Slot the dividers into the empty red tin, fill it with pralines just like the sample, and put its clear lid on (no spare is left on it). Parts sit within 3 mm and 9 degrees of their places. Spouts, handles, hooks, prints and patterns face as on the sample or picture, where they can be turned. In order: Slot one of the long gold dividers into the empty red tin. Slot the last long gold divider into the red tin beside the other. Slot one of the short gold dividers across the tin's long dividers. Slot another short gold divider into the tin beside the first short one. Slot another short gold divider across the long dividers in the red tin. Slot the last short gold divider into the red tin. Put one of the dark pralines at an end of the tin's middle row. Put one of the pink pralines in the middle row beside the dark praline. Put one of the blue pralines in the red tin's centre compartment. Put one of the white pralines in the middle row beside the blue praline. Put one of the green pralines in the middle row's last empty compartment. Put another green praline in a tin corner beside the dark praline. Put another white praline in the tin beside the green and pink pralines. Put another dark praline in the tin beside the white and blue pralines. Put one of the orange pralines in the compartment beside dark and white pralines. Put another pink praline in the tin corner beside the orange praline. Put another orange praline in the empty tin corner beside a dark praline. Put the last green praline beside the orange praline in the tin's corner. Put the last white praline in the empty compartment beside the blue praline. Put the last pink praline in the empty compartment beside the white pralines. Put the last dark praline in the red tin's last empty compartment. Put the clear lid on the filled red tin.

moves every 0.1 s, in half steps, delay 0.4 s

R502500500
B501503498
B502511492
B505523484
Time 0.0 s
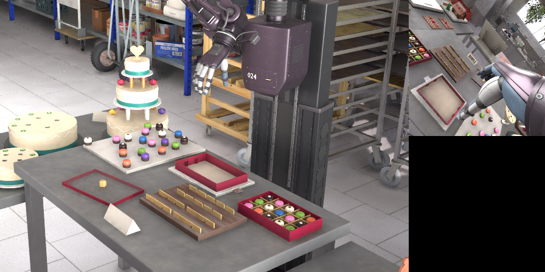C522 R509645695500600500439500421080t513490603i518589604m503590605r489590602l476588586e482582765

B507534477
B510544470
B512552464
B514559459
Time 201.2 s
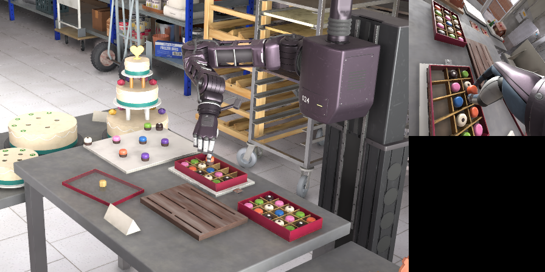C522 R511692683499600500487500401010t512522604i513554606m505536560r491534553l482533548e496644770

R528528493
R512532497e504516492
R506528500
R502516498
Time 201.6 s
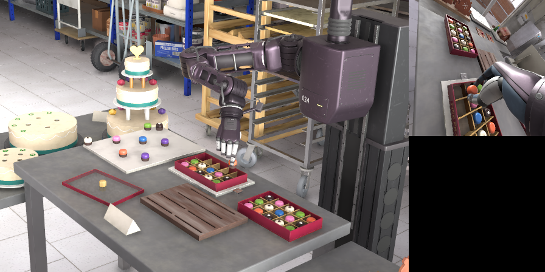C522 R524694679500600500488500401010t512522604i513554606m505536560r491534553l482533548e495648763

R502506498
hold
hold
R502500500
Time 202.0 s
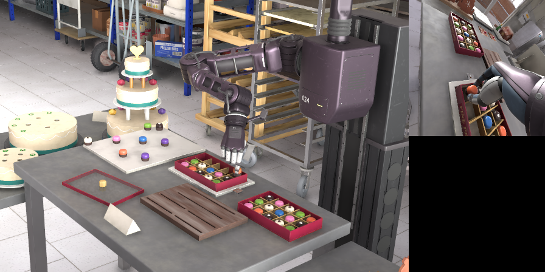C522 R526699679500600500488500401010t512522604i513554606m505536560r491534553l482533548e496651762

Rt500503499i500497499
R502500500t500501500i500499500
Rt500499500i500501500
Rt500497500i500503500
Rt500496500i500504500
Ri500504500
Rt500499500i500504500m500500501r500500501l500500501
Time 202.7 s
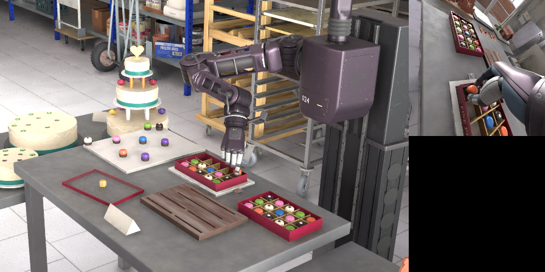C522 R526699679500600500488500401012t512521605i513554606m505536560r491534553l482533548e496651762

Rt500501500m500500502
hold
R502498500m500500502r500500501l500500501
R502494500t501499500i500501500r500500501l500500501
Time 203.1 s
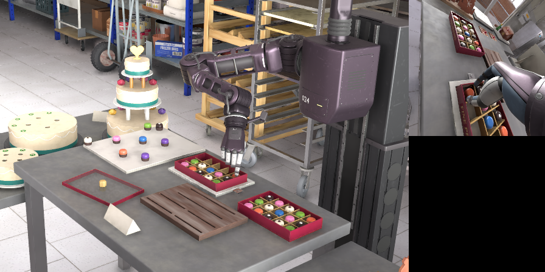C522 R526699679500600500488500401017t512518604i513559606m505536560r492534554l482533548e496651762

R500480500t500499500
R498468502r500500501l501500501
R489468517
R478476535500498500500
R459486558500496500500
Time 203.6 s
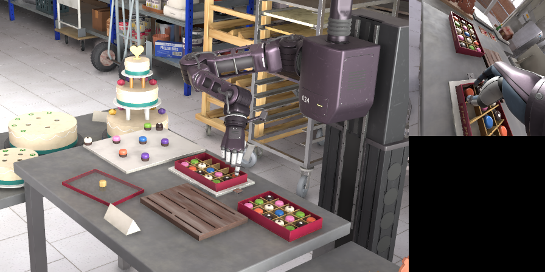C522 R525698679500600500488500401018t513518604i513561606m505536562r492534555l482533549e496650762

R446494577
R436498589502496500500
R435498591502496500500
R433500592500496500500
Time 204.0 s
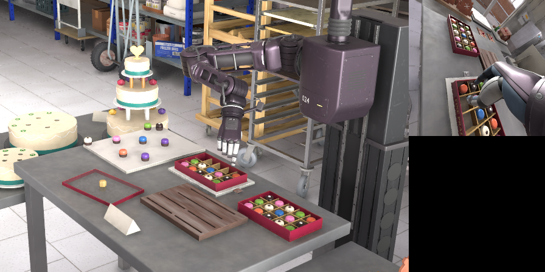C522 R521693686500600500490500401018t513518604i513561606m505536562r492534555l482533550e497646771

R433500592500494500500
R431500592
R433500592502494502500
R433500592
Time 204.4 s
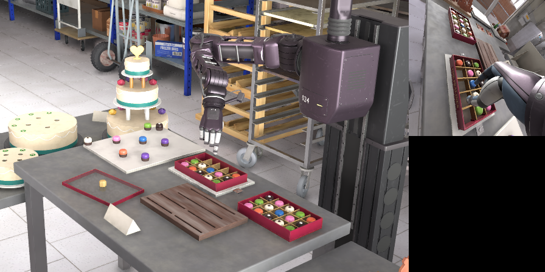C522 R508693704500600500492500400018t513518604i513561606m505536562r492534555l482533550e506641793

R435500591500494500500
R435500591500494500500
R435500591502494500500
R432498590502494502500
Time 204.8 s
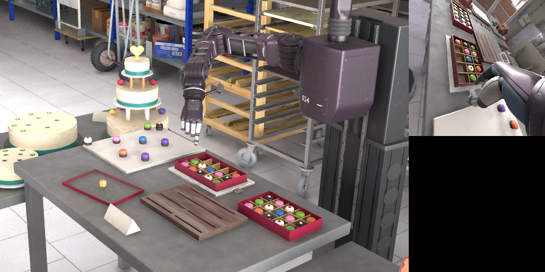C522 R494693723500600500496500400018t512518604i513561606m505536562r492534555l482533550e516638807

R432500590
R432500590500494500500
R434500589
R440500581502494500500
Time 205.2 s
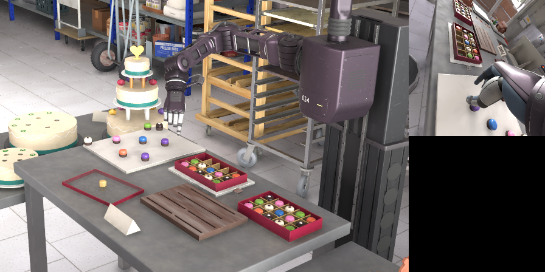C522 R480693742500600500499500400018t512518604i513561606m505536562r492534555l482533550e522636812

R446500573502496502500
R453502560502496502500
R461506552
R472512537
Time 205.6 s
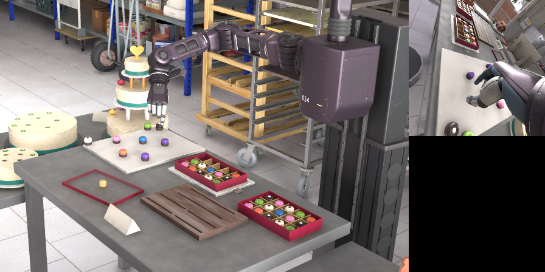C522 R467693760501600499502499400018t512518604i513561606m505536562r492534555l482533550e522637812

R483516525
R493512512e490498493
hold
hold
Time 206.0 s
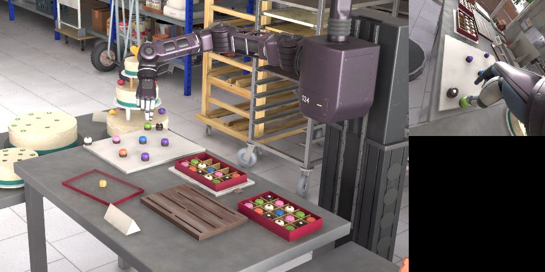C522 R459694771500600500504500400018t512518604i513561606m505536562r492534555l482533550e518638809

hold
hold
R500508500
R500518502
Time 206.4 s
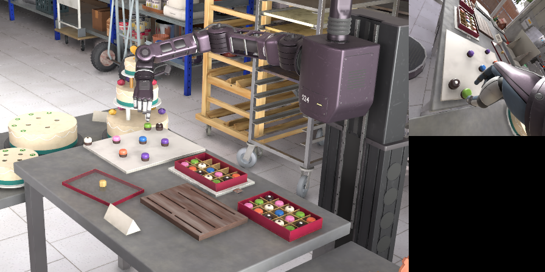C522 R458696773500600500504500400018t512518604i513561606m505536562r492534555l482533550e517638808

R500526500
R502526500
R502520498
R502514498
R502506498
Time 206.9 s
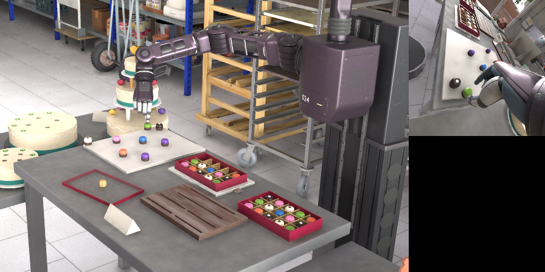C522 R457698773500600500504500400018t512518604i513561606m505536562r492534555l482533550e516639807

hold
hold
Rt500505500i500494500
hold
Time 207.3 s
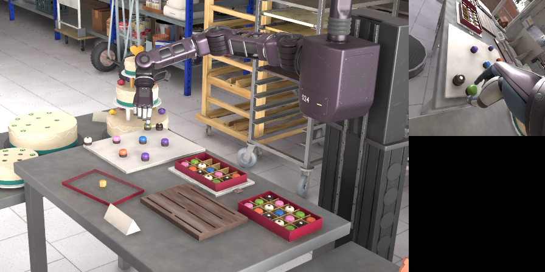C522 R457702773500600500504500400018t512518604i513561606m505536562r492534555l482533550e516640806

Rt500505500i500494500
Rt500505500i500494500
Rt500502500i500496499
Rt500502499m500500499r500500499l500500499
R502498498m500500498r500500498l500500498
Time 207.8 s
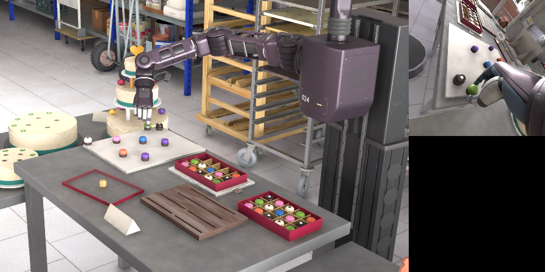C522 R457702773500600500504500400012t513522605i513557606m505536562r492534555l482533550e516639806

R502496498t500503499
R502490498m500500498r500500498
R502488498
R502486498
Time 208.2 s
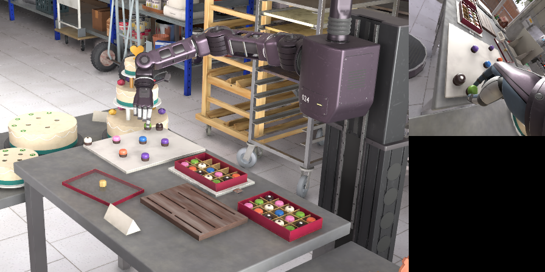C522 R457702773500600500504500400011t512522604i513555605m505536561r492534555l482533549e516639806

R502484498
R502486500
hold
hold
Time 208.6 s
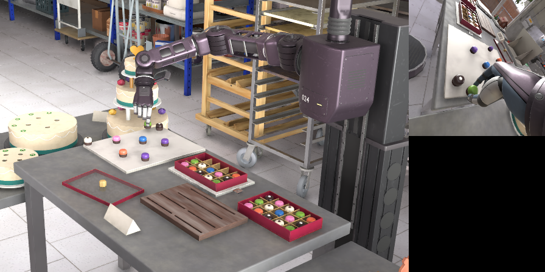C522 R457700773500600500504500400011t512522604i513555605m505536560r492534553l482533548e516639807

hold
R502482496
R504466494
R513464483
R524474469500498500500
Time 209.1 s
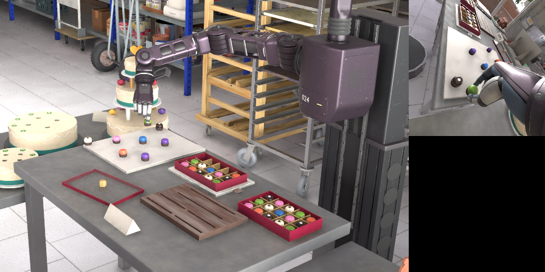C522 R457699773500600500504500400011t512522604i513555605m505536560r492534553l482533548e517639807

R541484444
R554490425500496500500
R566496413
R569498408498496500500
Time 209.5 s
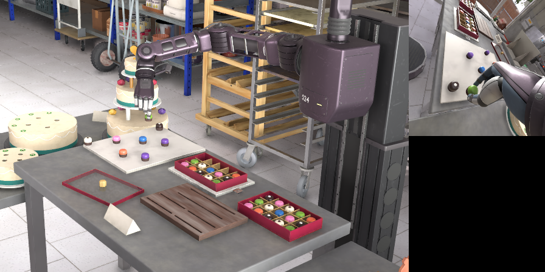C522 R460693770500600500504500400011t512522604i513555605m505536560r492534553l482533548e519637809

R571500406
R571500404500496498500
R569498404500496498500
R569498404
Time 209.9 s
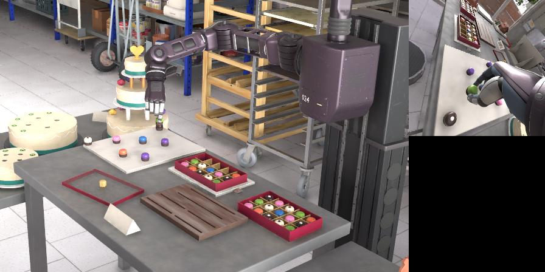C522 R471692754499600501507501400011t512522604i513555605m505536560r492534553l482533548e522636812

R569500406498498500500
R569500406498496500500e466502470
R569500406e460500460
R567498406500496500500
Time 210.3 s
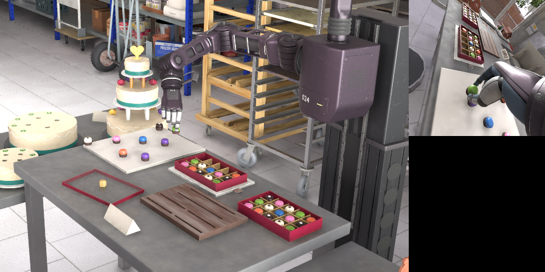C522 R485692735500600501509501400011t512522604i513555605m505536560r492534553l482533548e519637810

R569500406
R569498406500496500500
R566498413
R562498419498498498500
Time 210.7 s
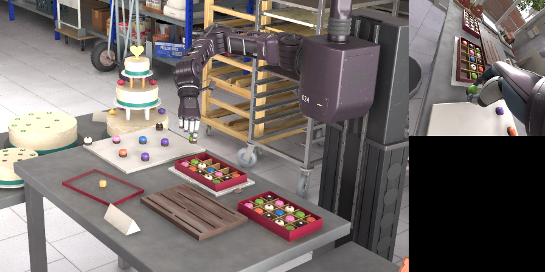C522 R498692717500600500512500401011t512522604i513555605m505536560r492534553l482533548e512638802

R556500427498498498500
R549504435
R539508448500498500500e477506441
R530514458
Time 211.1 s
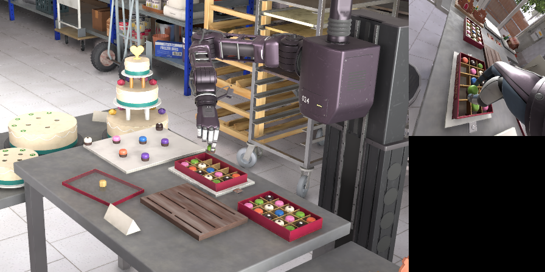C522 R511692699500600500514500401011t512522604i513555605m505536560r492534553l482533548e502640787

R519524475
R511534489
R504536498
R502530500
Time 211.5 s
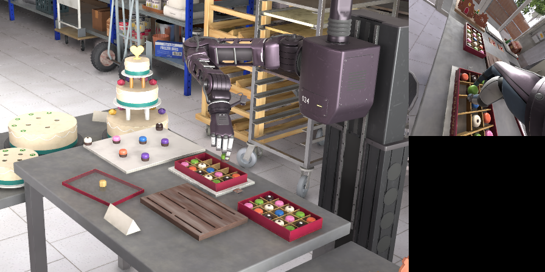C522 R519693688500600500515500401011t512522604i513555605m505536560r492534553l482533548e497642775

R502518500
hold
hold
hold
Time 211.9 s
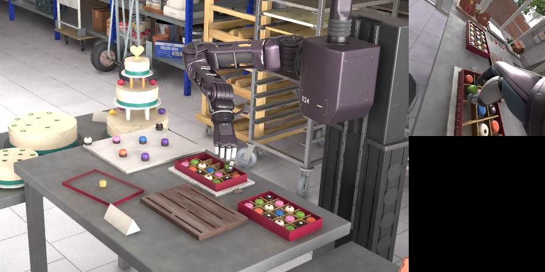C522 R520700687500600500515500401011t512522604i513555605m505536560r492534553l482533548e497646773

R500498498
Rt501502500i500498500
Rt500501500i500499500
R502498498t500499500i500501500
Rt500497500i500503500
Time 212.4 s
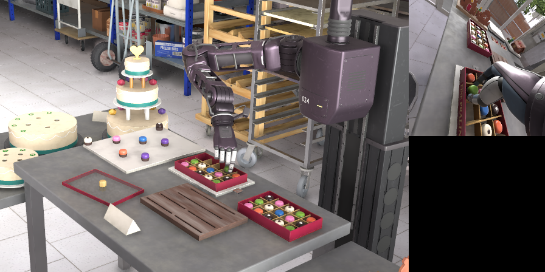C522 R520701687500600500515500401011t512522604i513555605m505536560r492534553l482533548e497646773

Rt500496500i500503500
Rt500497500i500503500
Rt500499500i500503500m500500501r500500501l500500501
Rt500501500m500500502r500500502
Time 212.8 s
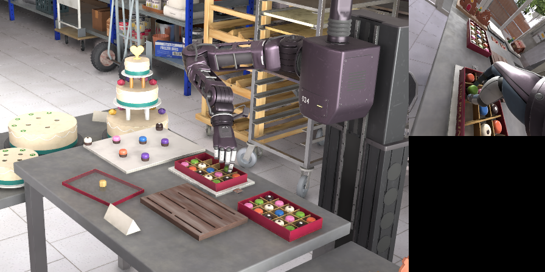C522 R520701687500600500515500401014t512520605i513557606m505536560r492534553l482533548e497646773

Ri500501500
R502498498m500500502l500500501
R502494498t500499500i500501500r500500501l500500501
R502480500
R500466500
R490462505500502500500t500499500
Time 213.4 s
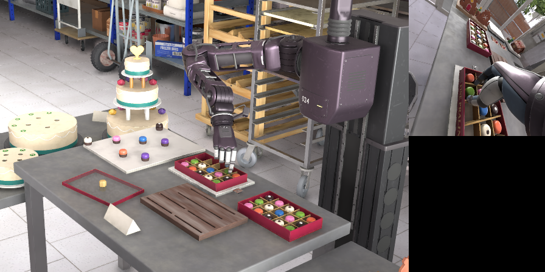C522 R520700687500600500515500401016t512519605i513560606m505536561r492534554l482533549e497646772

R475470511500506500500
R449482525500516500500
R428490536500526500500
R412496543500534500500
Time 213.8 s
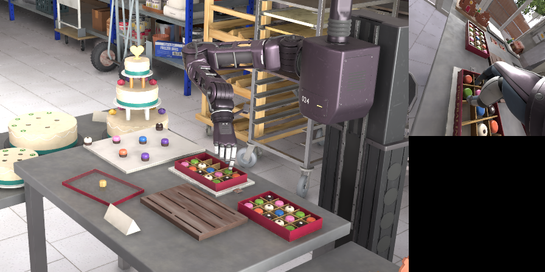C522 R520696687500600500515500401018t512518605i513561606m505536562r492534555l482533550e497643773

R406500545500538500500
R404500545502540502500e520488545
R404500545502540502500e518488537
R402498545500540502500e516488529
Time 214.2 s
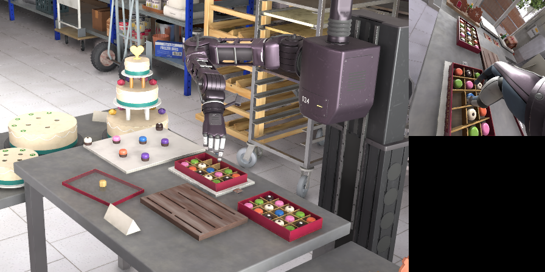C522 R508693692500600500502500400018t512518604i513561606m505536562r492534555l482533550e500641783

R402500545500540500500e513496523
R404498545500540500500
R404500545500540502500
R404500547500538502500
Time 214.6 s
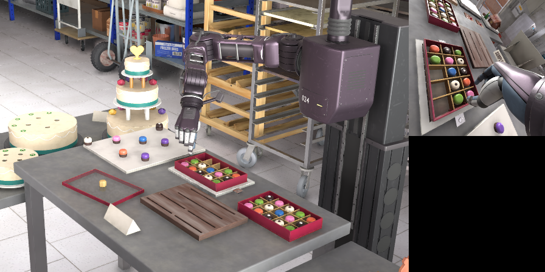C522 R489693702500600500475500403018t512518604i513561606m505536562r492534555l482533550e504639790

R402500547500538502500
R402498545500540500500
R404498545502540502500
R404498545502540502500
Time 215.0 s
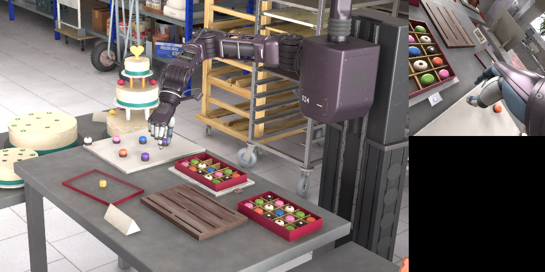C522 R469693711500600500450500414018t512518604i513561606m505536562r492534555l482533550e505639793

R404498545500538502500
R404498545500540502500e480498467
R406500543500538502500e480494463
R410498541500536502500e480500457
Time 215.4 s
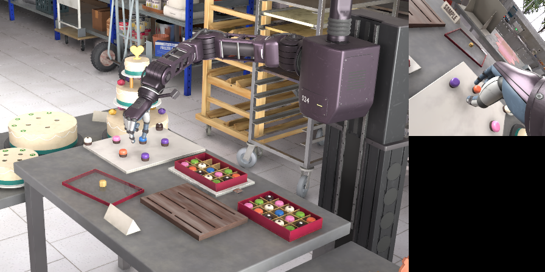C522 R449693721500600500428500430018t512518604i513561606m505536562r492534555l482533550e504639791

R420498536500532502500
R433502529502528502500
R443506523502524502500
R459510516
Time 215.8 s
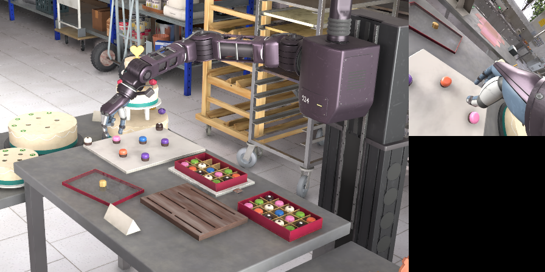C522 R430693730500600499412500452018t512518604i513561606m505536562r492534555l482533550e500639784

R473514511500506502500
R488510507
R498504502
hold
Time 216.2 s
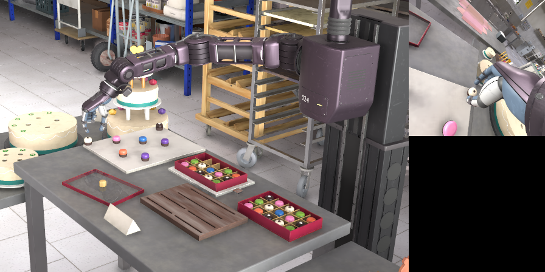C522 R416694737500600500405500469018t512518604i513561606m505536562r492534555l482533550e497641775

hold
R502508498
R502518500
R504524500502500500500
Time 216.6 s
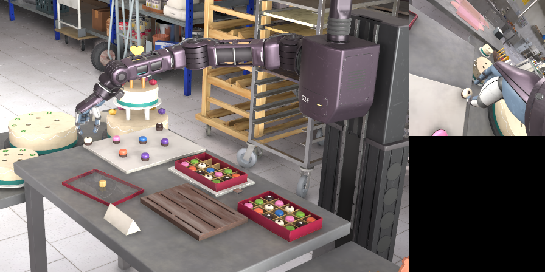C522 R413696738500600500405500470018t512518604i513561606m505536562r492534555l482533550e496642773

R504522500
R504520500
R502514500
hold
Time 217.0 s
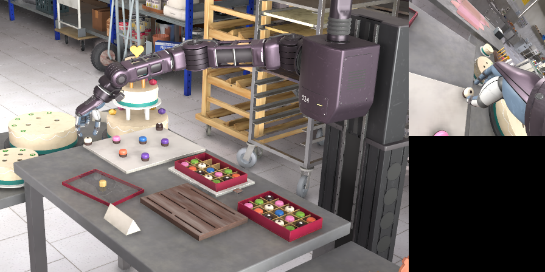C522 R413699738500600500405500470018t512518604i513561606m505536562r492534555l482533550e496644772

hold
hold
Rt501505500i500493500
hold
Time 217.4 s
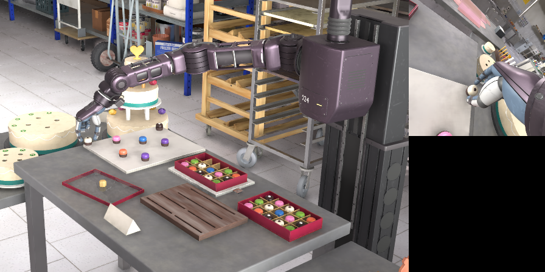C522 R413702738500600500405500470018t512518604i513561606m505536562r492534555l482533550e496645771

Rt500505500
Rt500504500i500494500
Rt500503499i500495498
Rm500500498r500500499l501500499
Ri500496498r500500498
